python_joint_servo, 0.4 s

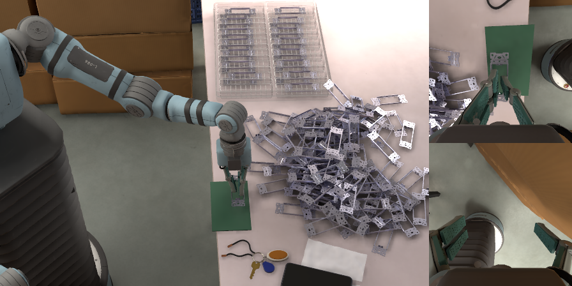R joints 34 0 81 0 -115 0, 454 -212 -9, 0 0 -100, 0 -100 0, 120. L joints 58 23 43 16 -97 -63, 536 393 49, 11 -3 -99, -73 -68 -6, 9. Torso joints 256. Camera 1237 -452 1420, -45 50 -74, 74 67 -1
right.servo_j([0.588, 0.000, 1.419, -0.001, -2.007, 0.000])
right.gripper.move(0.120)
left.servo_j([1.005, 0.398, 0.753, 0.278, -1.689, -1.107])
left.gripper.move(0.009)
torso.move(0.256)

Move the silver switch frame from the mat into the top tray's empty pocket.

right.servo_j([0.587, 0.000, 1.419, -0.001, -2.007, 0.000])
left.servo_j([1.014, 0.400, 0.763, 0.278, -1.711, -1.105])
